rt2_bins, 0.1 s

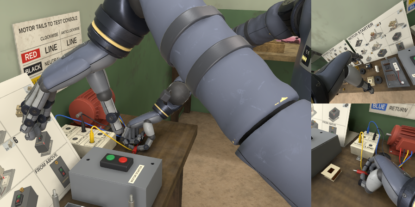R 534 -132 777, 11 49 -87, 98 -21 1, 0, tips 18 36 106, 19 58 107, 6 44 71, -10 40 64, -21 39 57. L 577 261 1067, 0 0 -100, -100 0 0, 96, tips 15 12 123, 21 -106 124, 4 -106 125, -13 -107 122, -28 -104 102. Base. Camera 451 659 1275, 3 -92 -39, -100 -3 1

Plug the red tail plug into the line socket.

0 128 128 129 128 128 128 254 128 128 128 128 127 127 128 128 128 128 128 128 128 128 127 128 128 128 128 128 128 0 128 128 128 128 128 128 128 128 128 128 128 128 128 128 128 128 128 128
